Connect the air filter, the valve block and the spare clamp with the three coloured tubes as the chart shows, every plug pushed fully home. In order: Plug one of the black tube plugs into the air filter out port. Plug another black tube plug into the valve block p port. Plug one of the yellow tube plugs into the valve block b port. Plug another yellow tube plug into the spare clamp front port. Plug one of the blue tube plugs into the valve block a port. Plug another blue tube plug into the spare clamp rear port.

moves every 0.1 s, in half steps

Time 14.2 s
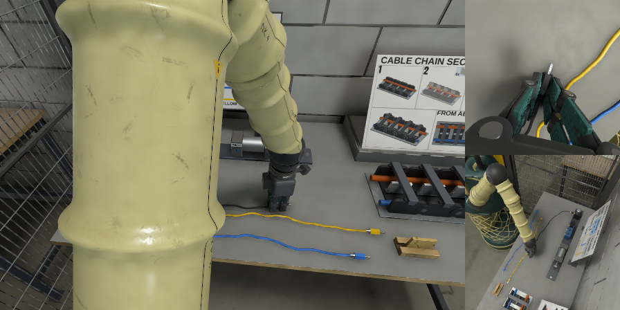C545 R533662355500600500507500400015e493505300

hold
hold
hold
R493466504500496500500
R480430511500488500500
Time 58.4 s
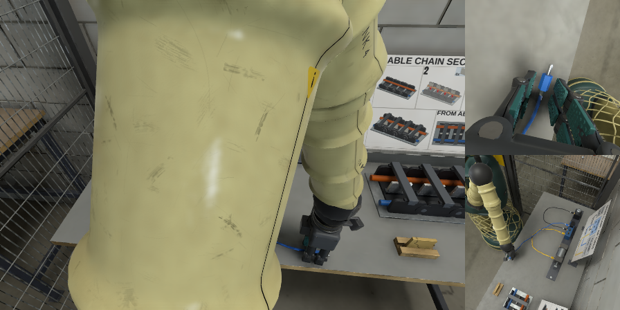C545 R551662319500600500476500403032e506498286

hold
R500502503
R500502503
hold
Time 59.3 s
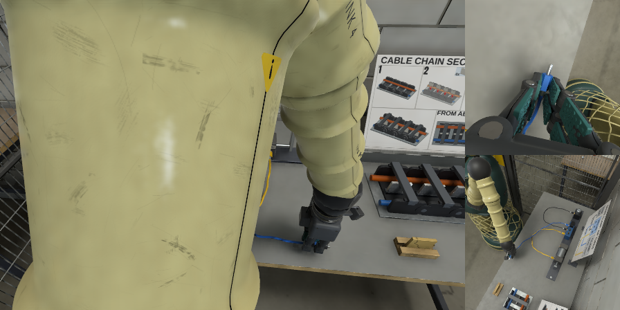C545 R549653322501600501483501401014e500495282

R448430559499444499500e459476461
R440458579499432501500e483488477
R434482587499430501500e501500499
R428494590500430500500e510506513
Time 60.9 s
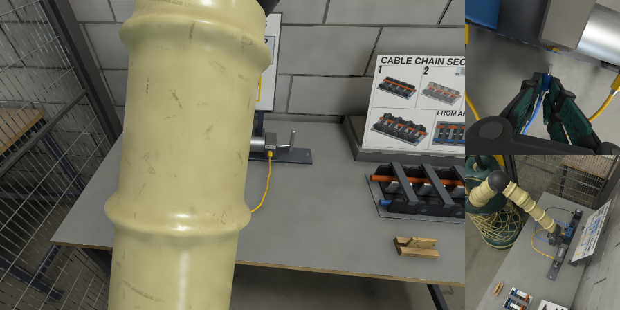C545 R503651391501600499599499489014e499509305

hold
R500500500
hold
hold
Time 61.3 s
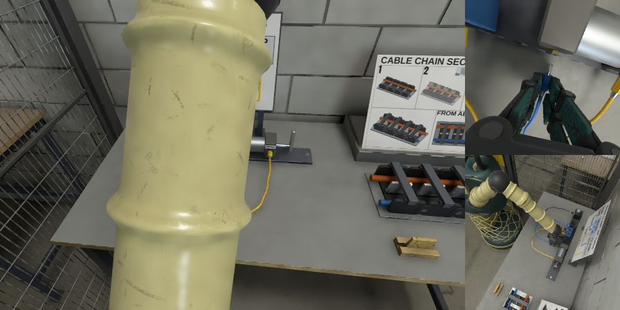C545 R503651392501600500599499489014e500510305

R499498501
R496498504
R496498507
R496498507
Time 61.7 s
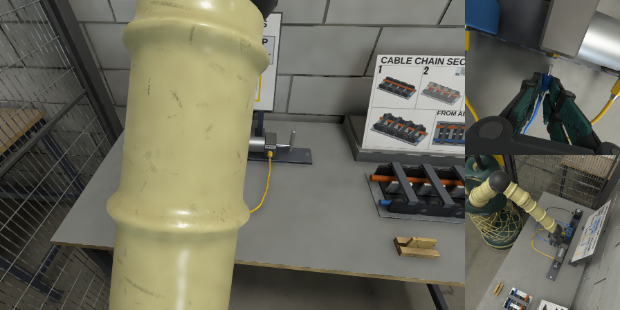C545 R503651393501600500599499489014e499510306

R496498507500502503500
R497498508
R500498508500500500500
R501500510
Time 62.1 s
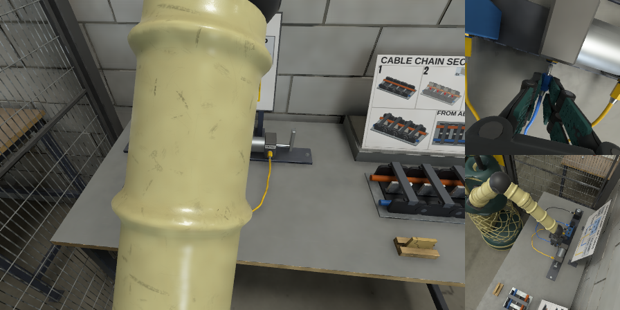C545 R502651395500600500599500488014e500511307

R500500511
R500500511
R501500510
R503498511
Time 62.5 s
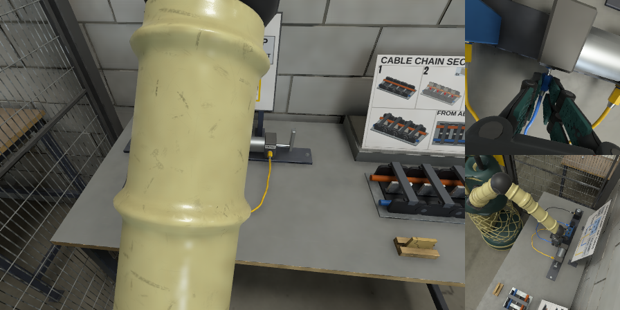C545 R502651397500600499599500489014e500512308

R503498514
R503498514
R503498514
R503500517
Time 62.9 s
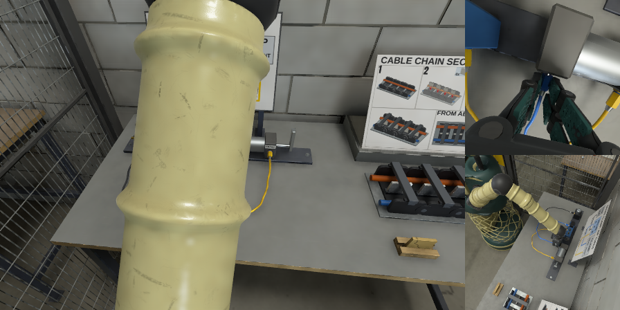C545 R502651398500600499599500489014e500513309

R503500517
R503500514
hold
hold
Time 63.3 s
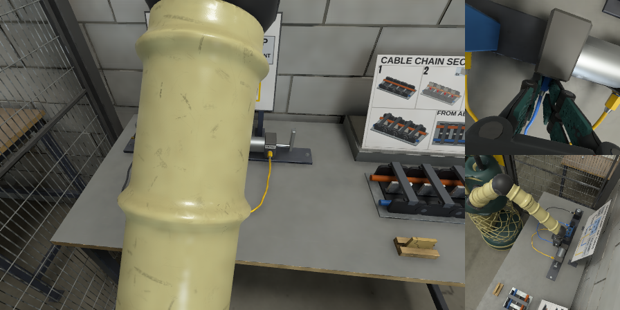C545 R503651399500600498599500489014e500514310

R501500504
R501500496
R500498494
R500498494
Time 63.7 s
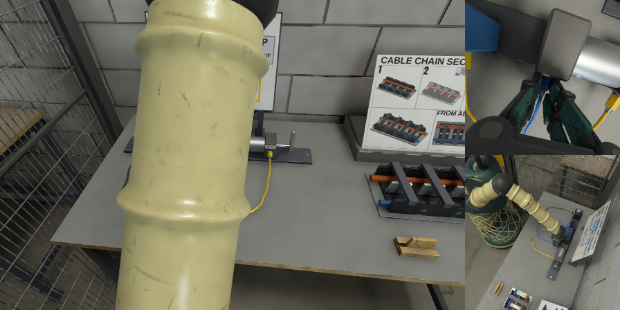C545 R503651399500600500599500489014e500513309

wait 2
R499498499500500500518
R500498500
R500496500
R500490500
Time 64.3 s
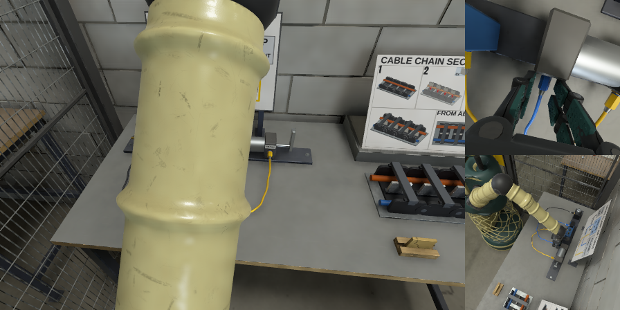C545 R503651399500600500599500489032e500513309

R499466490
R497440475
R493422456
R492418443
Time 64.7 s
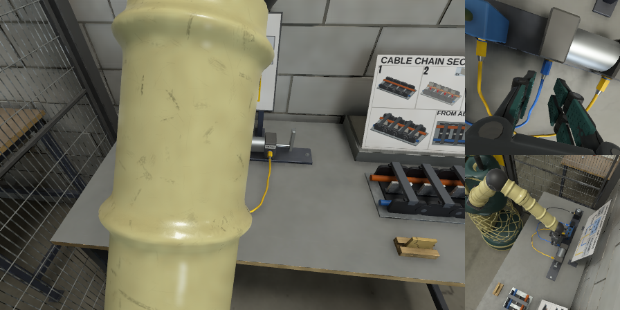C545 R502640394500600500599500488032e499506300

R492428435
R491440433
R492456443
R495472460
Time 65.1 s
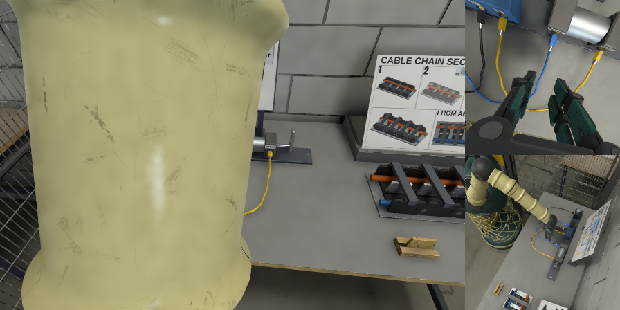C545 R500626380500600501599500489032e498496284

R497488480
hold
hold
hold
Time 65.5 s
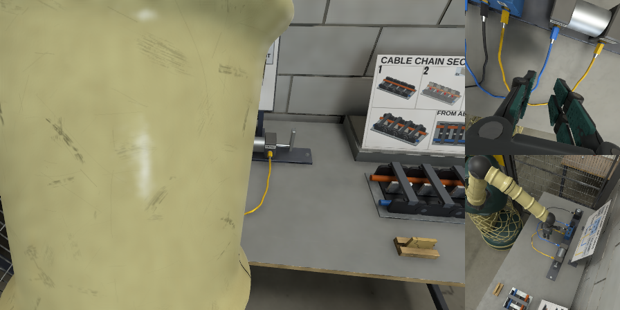C545 R500625378500600500599500489032e498495282

R500498500
hold
hold
hold
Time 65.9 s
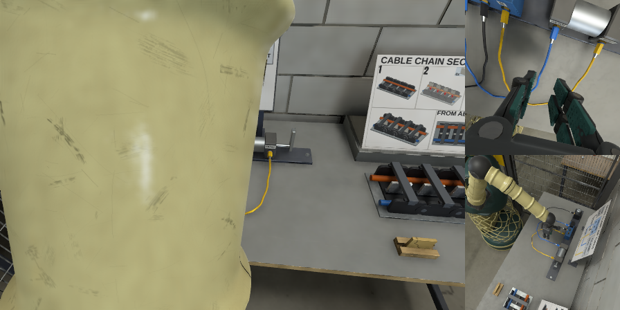C545 R500625378500600500599500489032e498495282

hold
hold
hold
hold
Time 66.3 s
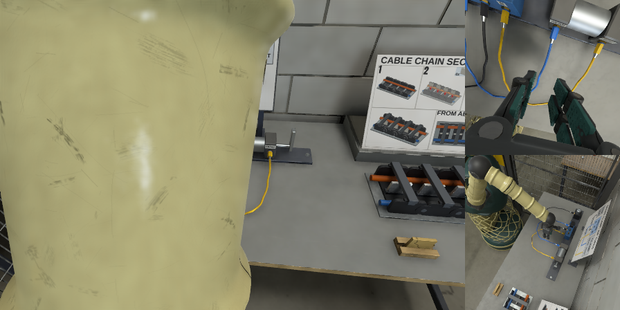C545 R500625378500600500599500489032e498495282

done
